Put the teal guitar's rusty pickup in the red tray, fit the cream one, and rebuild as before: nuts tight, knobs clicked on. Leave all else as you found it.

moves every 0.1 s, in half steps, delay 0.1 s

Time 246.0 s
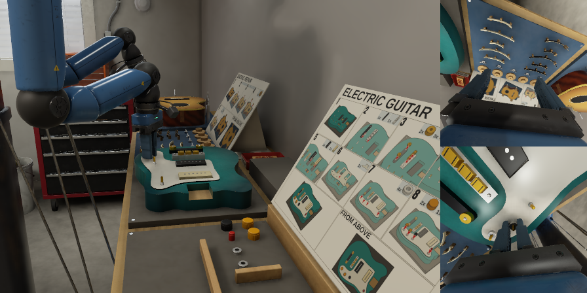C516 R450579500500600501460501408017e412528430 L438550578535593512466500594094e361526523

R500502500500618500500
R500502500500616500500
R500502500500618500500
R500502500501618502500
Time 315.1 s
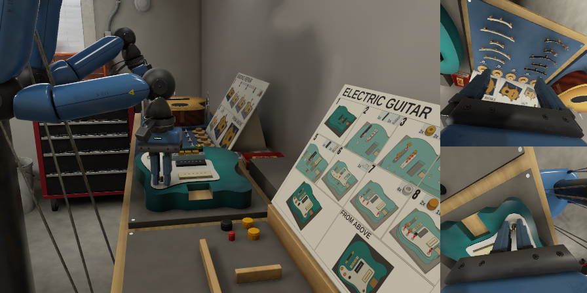C516 R467579450500600500401500516016e390524430 L438550578535593512466500594094e361526523

R500500500500618500500
R500500500500618500500
R500500500500618500500
R500500500500618500500
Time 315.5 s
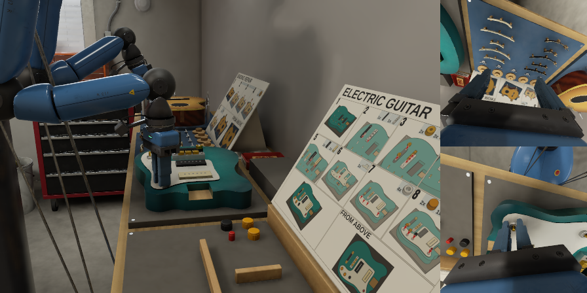C516 R467579450500600500451500587016e390524430 L438550578535593512466500594094e361526523

R500500500500618500500
R498500501500618500500
R498500501500616500500
R498500501500616500500
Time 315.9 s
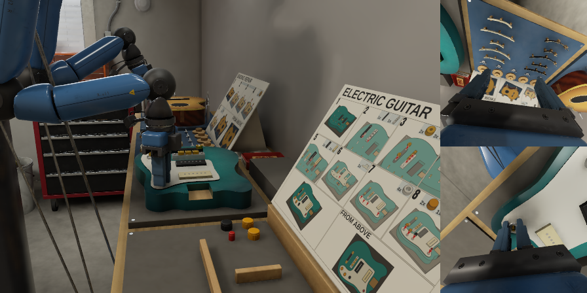C516 R467579450500600500538500592016e390525430 L438550578535593512466500594094e361526523

R498500501500618500500
R498500501500618500500
R498500501500618500500
R500500500500618500500
